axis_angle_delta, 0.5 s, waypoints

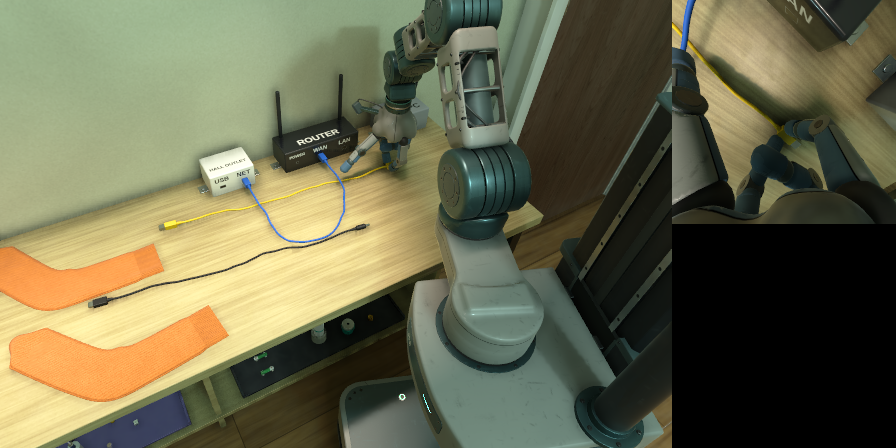R 81 -552 774, 0 0 -100, -97 -26 0, 84, tips 0 -126 136, 14 0 158, 0 -23 98, -14 0 158. Base. Camera 371 372 1551, -12 -68 -73, -99 14 2

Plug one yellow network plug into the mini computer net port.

position: 0.0 0.0 1.9; gripper: 8.3; index: -0.8 0.0 -0.4; middle: 0.0 0.0 0.0; ring: 0.8 0.0 -0.4
base: 0.0 0.0 0.0
